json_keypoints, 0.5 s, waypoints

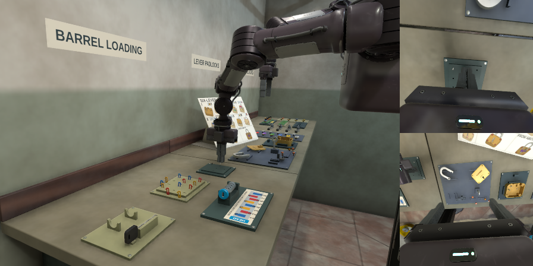R 417 -317 286, 0 0 -100, 0 -100 0, 110. L 518 -53 38, 0 0 -100, -100 2 0, 2. Base. Camera 185 856 325, 42 -89 -19, -90 -43 3
{"right": {"points": [417.6, -317.7, 405.9, 417.4, -252.4, 286.0, 417.4, -382.4, 285.7]}, "left": {"points": [518.2, -53.2, 158.0, 507.1, -52.8, 38.0, 528.9, -53.1, 37.9]}, "base": [0.0, 0.0, 0.000]}

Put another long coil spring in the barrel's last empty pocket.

{"right": {"points": [417.3, -316.9, 406.1, 417.2, -251.8, 286.2, 417.2, -381.8, 286.0]}, "left": {"points": [429.0, 113.0, 206.5, 418.7, 113.4, 86.5, 438.7, 113.1, 86.4]}, "base": [0.0, -0.1, 0.000]}
